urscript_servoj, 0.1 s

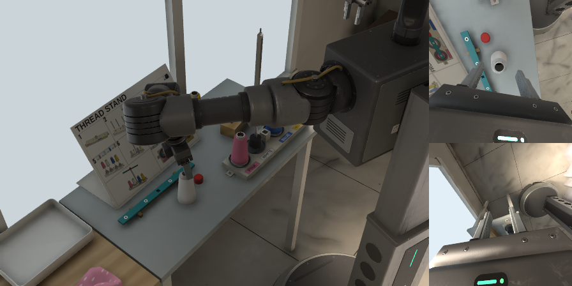R joints 120 37 -126 96 -70 21 -135, 549 -340 327, 0 0 -100, -99 -17 0, 38. L joints 97 75 -122 116 -61 -1 -152, 363 449 147, -2 -17 -98, -98 18 -1, 70. Torso joints 805. Camera -676 965 1309, 63 -38 -68, -51 -86 0
servoj([2.0860, 0.6540, -2.2047, 1.6784, -1.2257, 0.3654, -2.3544]) # right
rq_move(166) # right
servoj([1.6878, 1.3063, -2.1358, 2.0229, -1.0576, -0.0127, -2.6558]) # left
rq_move(93) # left
set_torso([0.805])

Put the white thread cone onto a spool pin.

servoj([2.0857, 0.6531, -2.2048, 1.6773, -1.2257, 0.3660, -2.3547]) # right
servoj([1.6608, 1.2931, -2.1407, 2.0045, -1.0290, -0.0215, -2.6651]) # left
